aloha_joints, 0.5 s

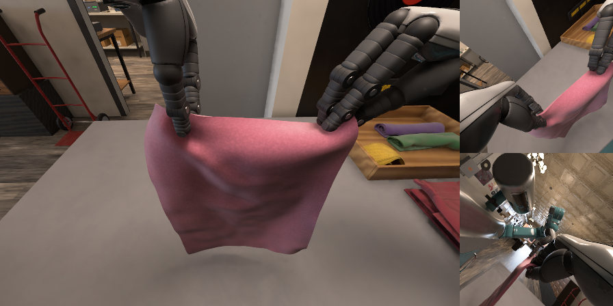R joints 95 64 -51 120 152 -57 -41, 347 -109 1184, -10 64 -76, -11 76 64, 0, tips 17 40 126, 22 51 126, 7 48 125. L joints 140 25 -73 111 112 -102 92, 350 48 1183, -24 -7 -97, -97 3 24, 0, tips 14 -37 126, 21 -52 126, 3 -49 126. Torso joints 226. Base. Head 0 43. Camera 185 0 1285, 73 0 -68, 0 -100 0
[2.444, 0.442, -1.280, 1.940, 1.954, -1.772, 1.605, 0.00, 0.014, -0.037, 0.126, 0.021, -0.052, 0.126, 0.003, -0.049, 0.126, 1.650, 1.112, -0.895, 2.095, 2.660, -0.992, -0.720, 0.00, 0.017, 0.040, 0.126, 0.022, 0.051, 0.126, 0.007, 0.048, 0.125, 0.226, 0.000, 0.000, 0.000, 0.000, 0.749]

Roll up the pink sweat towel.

[2.441, 0.445, -1.279, 1.939, 1.954, -1.773, 1.600, 0.00, 0.019, -0.074, 0.108, 0.019, -0.029, 0.114, 0.006, -0.035, 0.119, 1.652, 1.112, -0.895, 2.091, 2.659, -0.996, -0.719, 0.00, 0.019, 0.076, 0.107, 0.019, 0.027, 0.113, 0.005, 0.037, 0.118, 0.226, 0.000, 0.000, 0.000, 0.000, 0.749]
